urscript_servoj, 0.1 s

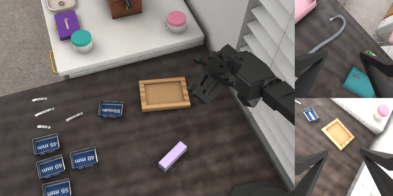R joints 11 -20 126 6 42 141, 399 -387 171, 50 17 -85, 66 -71 24, 66. L joints -29 -27 137 18 44 -176, 335 572 140, 49 3 -87, 60 -73 32, 66. Camera -125 -153 883, 57 -10 -81, -20 -98 -2
servoj([0.1970, -0.3424, 2.2053, 0.1092, 0.7332, 2.4686]) # right
rq_move(0) # right
servoj([-0.5035, -0.4668, 2.3978, 0.3166, 0.7601, -3.0704]) # left
rq_move(0) # left

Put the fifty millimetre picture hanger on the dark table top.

servoj([0.2682, -0.2555, 2.1898, 0.2231, 0.6478, 2.3830]) # right
rq_move(28) # right
